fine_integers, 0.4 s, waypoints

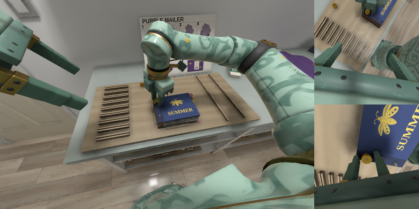R 465 -128 84, 1 2 -100, -97 -26 -2, 33. L 415 68 267, 8 -46 -88, -99 -17 0, 110. Base. Head -21 51. Camera 203 -27 402, 58 -22 -78, -36 -93 0
46475,-12750,8385,-24718,18973,76,3347,41517,6805,26658,21281,-17917,5291,11000,0,0,0,-3662,8941

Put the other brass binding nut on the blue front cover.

46614,-12781,9251,-24765,19002,38,3350,41501,6812,26684,21281,-17917,5290,11000,3,9,7,-3655,8942
